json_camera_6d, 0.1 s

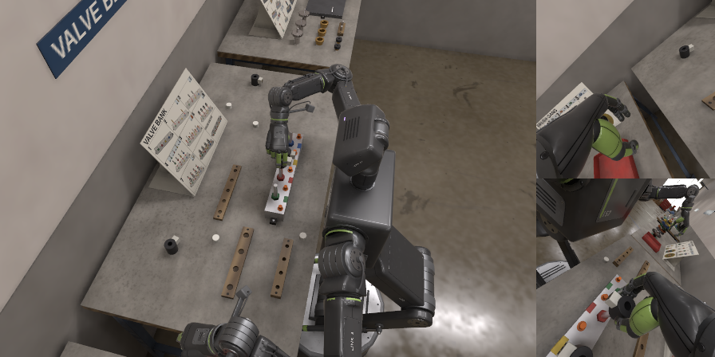R 49 -69 1367, 0 61 79, -7 79 -61, 32, tips 14 22 124, 24 68 125, 6 69 125, -10 43 56, -22 42 51. L -156 406 941, 0 61 79, 97 18 -14, 44, tips 15 -17 124, 24 -77 125, 6 -76 125, -10 -40 66, -22 -39 60. Base. Camera 1212, -1 -61 -80
{"right": {"position": [0.049, -0.069, 1.367], "rotation": [0.998, 0.051, -0.040, -0.065, 0.791, -0.609], "gripper": 0.032, "thumb": [0.014, 0.022, 0.124], "index": [0.024, 0.068, 0.125], "middle": [0.006, 0.069, 0.125], "ring": [-0.010, 0.043, 0.056], "little": [-0.022, 0.042, 0.051]}, "left": {"position": [-0.156, 0.406, 0.941], "rotation": [0.231, -0.768, 0.597, 0.973, 0.183, -0.141], "gripper": 0.044, "thumb": [0.015, -0.017, 0.124], "index": [0.024, -0.077, 0.125], "middle": [0.006, -0.076, 0.125], "ring": [-0.010, -0.040, 0.066], "little": [-0.022, -0.039, 0.060]}, "base": [0.000, 0.000, 0.000]}

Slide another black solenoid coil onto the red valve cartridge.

{"right": {"position": [0.049, -0.070, 1.369], "rotation": [0.997, 0.058, -0.046, -0.074, 0.785, -0.615], "gripper": 0.017, "thumb": [0.016, 0.045, 0.118], "index": [0.022, 0.057, 0.122], "middle": [0.006, 0.059, 0.122], "ring": [-0.010, 0.043, 0.056], "little": [-0.021, 0.041, 0.051]}, "left": {"position": [-0.156, 0.406, 0.941], "rotation": [0.231, -0.768, 0.597, 0.973, 0.183, -0.141], "gripper": 0.044, "thumb": [0.015, -0.017, 0.125], "index": [0.024, -0.077, 0.125], "middle": [0.006, -0.077, 0.125], "ring": [-0.010, -0.040, 0.065], "little": [-0.021, -0.039, 0.060]}, "base": [0.000, 0.000, 0.000]}
